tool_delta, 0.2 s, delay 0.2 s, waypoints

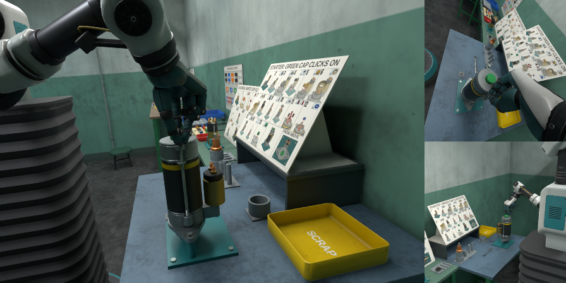R -69 109 463, 3 100 -2, 32 1 95, 0, tips 15 41 123, 24 57 126, 6 50 124, -10 43 56, -22 42 51. Base. Camera 361, -2 25 97, 100 7 0

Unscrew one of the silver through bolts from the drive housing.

R500501504500500466500t499506498i498491497m500499499r500500500l500500500 B500500500
